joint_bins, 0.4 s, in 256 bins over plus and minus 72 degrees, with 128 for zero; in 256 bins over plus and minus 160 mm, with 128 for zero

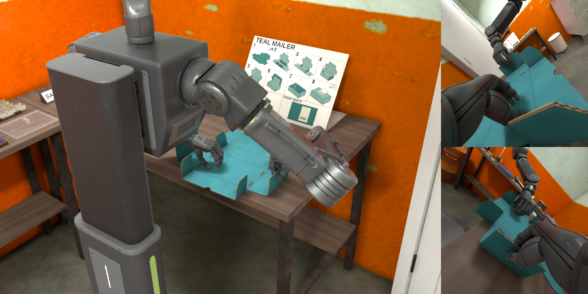R joints 14 52 -39 102 94 -59 -72, 382 -179 48, 1 17 -99, 3 99 17, 0, tips 13 33 104, 18 42 104, 4 43 105, -10 44 102, -23 45 91. L joints 8 41 -48 107 75 -34 -53, 352 48 20, 9 -33 -94, -25 91 -34, 18, tips 13 -25 104, 18 -56 105, 3 -55 105, -10 -56 102, -23 -58 92. Torso joints 766. Base. Camera -688 -763 879, 69 51 -51, 58 -81 -3

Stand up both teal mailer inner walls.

144 123 116 144 95 111 168 0 128 128 128 128 128 128 128 128 128 128 128 128 128 128 128 128 128 128 128 128 128 128 100 128 129 128 128 128 128 128 128 128 128 128 128 128 128 128 128 128 128 128
